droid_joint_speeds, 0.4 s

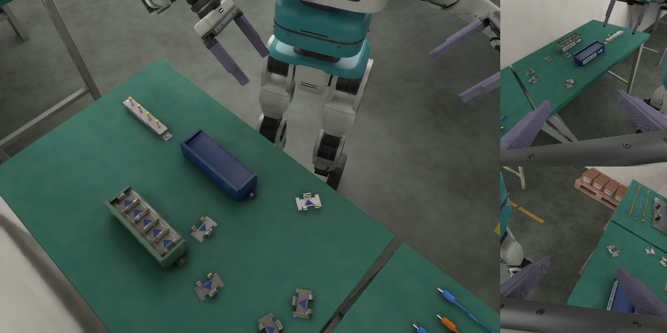R joints 34 52 -14 135 -83 82 -29, 353 -104 1078, 16 72 -67, 98 -4 19, 128. L joints -23 57 73 126 123 -100 148, 296 344 1153, 46 -65 -61, -84 -53 -6, 128. Torso joints 391. Base. Camera 1037 150 1790, -48 -19 -86, -35 94 -1

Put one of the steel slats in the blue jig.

[-0.01, 0.00, 0.01, 0.00, 0.00, 0.00, -0.01, 0.00, 0.00, 0.00, 0.00, 0.00, 0.00, 0.00, 0.00, 0.00, 0.000, 0.000, 0.000, 0.332]
